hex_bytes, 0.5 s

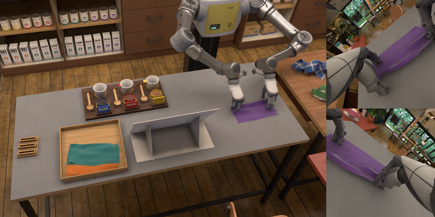R 478 1393 1288, 2 100 -8, 25 -8 -96, 0, tips 17 43 136, 26 54 136, 7 55 136, -11 47 60. L 663 1393 1339, 2 100 -5, -20 6 98, 77, tips 11 -3 133, 25 -96 136, 7 -96 136, -11 -43 71. Base. Camera 2231, 3 74 67, 100 -3 0

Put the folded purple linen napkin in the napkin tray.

800800800800800800FFF8008008008008008008008008008008008007F882F7E47818258004708167A2812800800800800800800800800800800800800
